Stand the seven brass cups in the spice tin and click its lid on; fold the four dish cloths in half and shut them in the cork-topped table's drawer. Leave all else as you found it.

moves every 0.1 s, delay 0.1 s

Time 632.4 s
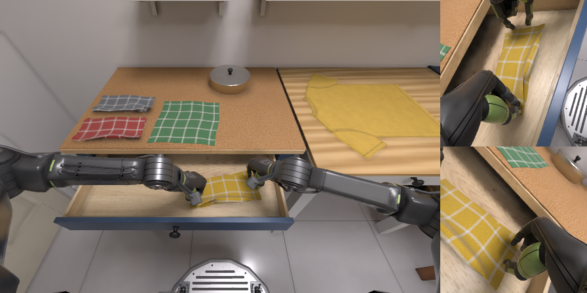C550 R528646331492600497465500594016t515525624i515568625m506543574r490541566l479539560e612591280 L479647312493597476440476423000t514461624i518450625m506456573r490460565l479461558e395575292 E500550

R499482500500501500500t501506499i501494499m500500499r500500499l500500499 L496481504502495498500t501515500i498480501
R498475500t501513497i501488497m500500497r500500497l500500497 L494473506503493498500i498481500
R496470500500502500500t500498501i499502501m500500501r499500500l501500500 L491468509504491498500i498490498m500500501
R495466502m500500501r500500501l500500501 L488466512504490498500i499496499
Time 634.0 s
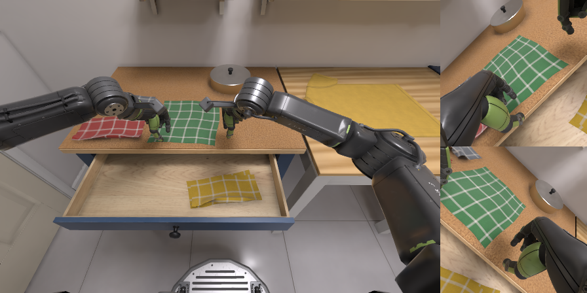C550 R504609360492600497478501598016t515525624i515568626m506543574r490541566l478539559e582577309 L452610357508599493476495403017t515475624i515430626m506456574r490460566l479461559e385557285 E500550

R488503530 L489502535501497500500
R488505531500501501500 L490505535501498500500
R488506531 L490505535501498500500
R488505530500501500500 L490505535501498500500
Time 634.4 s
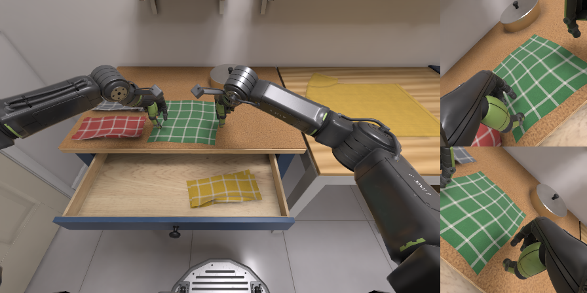C551 R498611372492600496479502598016t515525624i515568626m506543574r490541566l478539559e575576311 L448612370508599494479496402017t515475624i515430626m506456574r490460566l479461559e389559289 E500550

R489504528 L490504534501498500500
R490504526 L490504533502498501500e520501517
R492504522501501500500 L492503528502498501500
R493502518 L494502522501498500500
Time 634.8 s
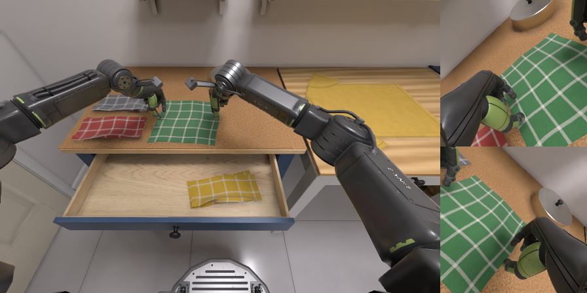C551 R493615385492600495480503598016t515525624i515568626m506543574r490541566l478539560e560573314 L443616386508600495482497402017t515475624i515430626m506456574r490460566l479461559e398561297 E500550

R495502513 L496502515
R497500508 L498500511501499500500
R500499503 L499499505
hold
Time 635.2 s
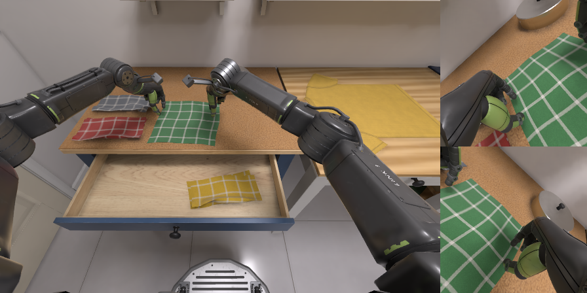C551 R491616390492600496481503598016t515525624i515568626m506543574r490541566l478539560e555572314 L441617391509600496484497401017t515475624i515430626m506456574r490460566l479461559e402562300 E500550

hold
R500499499
hold
hold
hold
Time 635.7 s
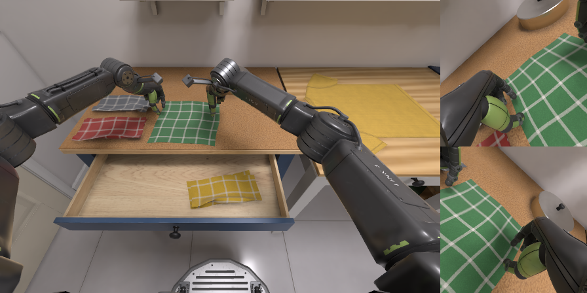C551 R491616390492600496481502598016t515525624i515568626m506543574r490541566l478539560e555572314 L441617392509600496484497401017t515475624i515430626m506456574r490460566l479461559e402562300 E500550

hold
R502498498
L502498498
R502498499
hold
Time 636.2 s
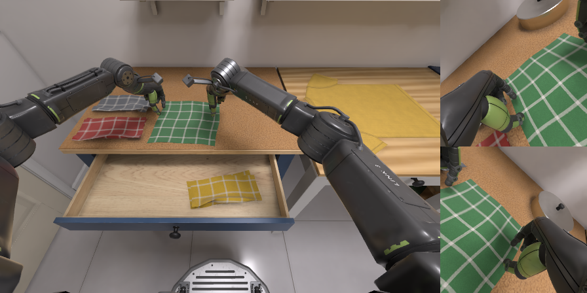C551 R491616390492600496481502598016t515525624i515568626m506543574r490541566l478539560e555572314 L441617391509600496484497401017t515475624i515430626m506456574r490460566l479461559e402562300 E500550

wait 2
R501503498 L501503500
R501508498 L502507501
R502511499 L502510501
R502511499 L502510501
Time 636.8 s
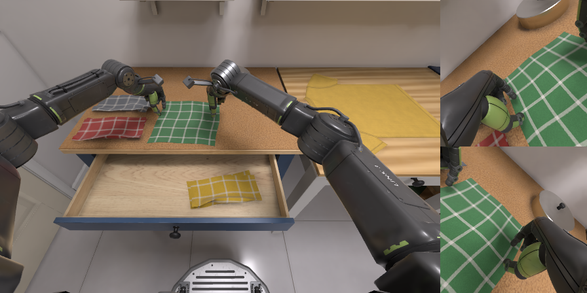C551 R491617390492600496481502598016t515525624i515568626m506543574r490541566l478539560e555573314 L441619392509600496484497401017t515475624i515430626m506456574r490460566l479461559e403563300 E500550

R501509499 L502508500
R501506499 L501505499
R501505498 L501504499
R501505498 L501504499
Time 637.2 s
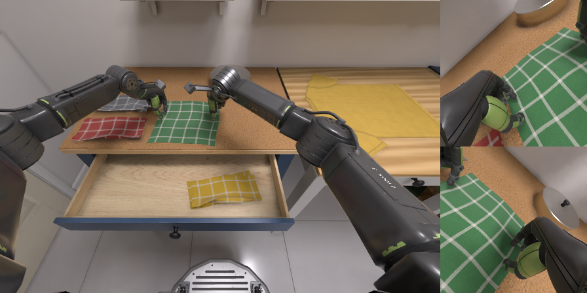C551 R491622390492600496481502598016t515525624i515568626m506543574r490541566l478539560e555575313 L441623392509600496484497401017t515475624i515430626m506456574r490460566l479461559e404565300 E500550

R501505499 L502505499
R501505499 L501504499
R501504499 L501504499
R501503499 L500504499
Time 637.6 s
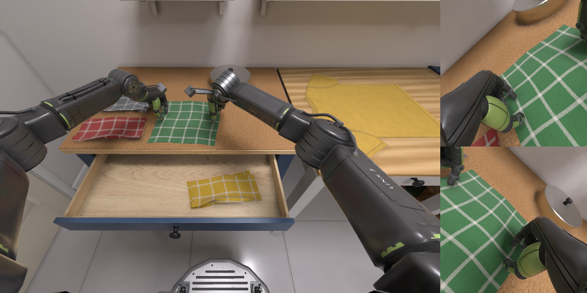C551 R491625390492600496481502598016t515525624i515568626m506543574r490541566l478539560e555576313 L441625392509600496484497401017t515475624i515430626m506456574r490460566l479461559e404566301 E500550

R501501499
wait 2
R501499498 L501499498i499501500
R501500498
hold
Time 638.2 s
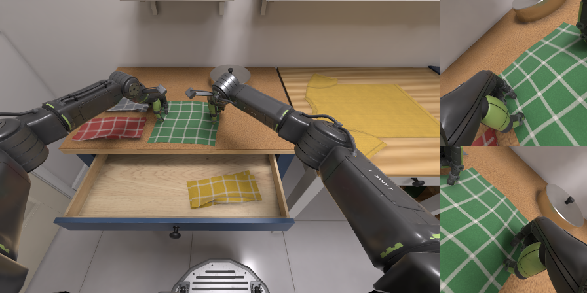C551 R491626389492600496481502598016t515525624i515568626m506543574r490541566l478539560e555577313 L441627392509600496484497401017t515475624i515430626m506456574r490460566l479461559e404567301 E500550

hold
Li500502499
hold
R501499499 L500500499i500503499
Li500501500
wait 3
R501500499 L501500499
hold
hold
R501500497e498505499 L501500497
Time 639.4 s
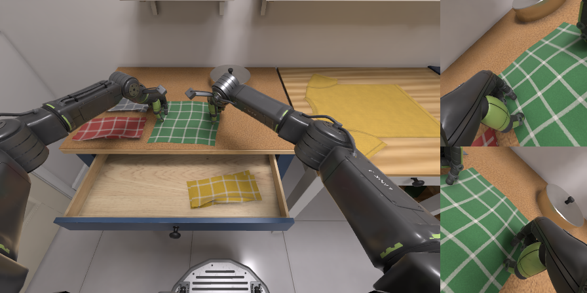C551 R491626390492600496481502598016t515525624i515568625m506543574r490541566l478539560e554577313 L441627393509600496484498401016t515475624i515432625m506457574r490460566l479461559e404567301 E500550

R501500496 L501500495
R501500495 L501500494
R501500494 L501500494i501502500
R501500494499500500500i500497499 L501500494
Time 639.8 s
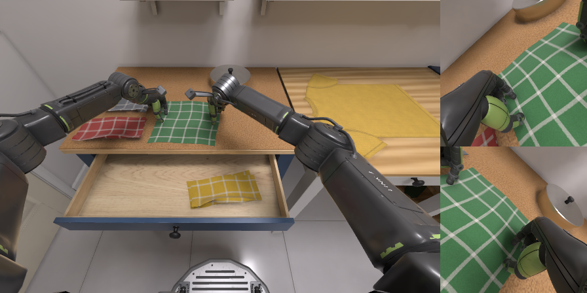C551 R491626389492600497481502598017t515525624i515571626m506543574r490541566l478539560e556578313 L441627391509600496484498401017t515475624i515430626m506456574r490460566l479461559e403567300 E500550

R501500494 L501500494i501503499
R501500494i500496499 L501501494
R501500494 L501500494
R501500494 L501500494i500504500
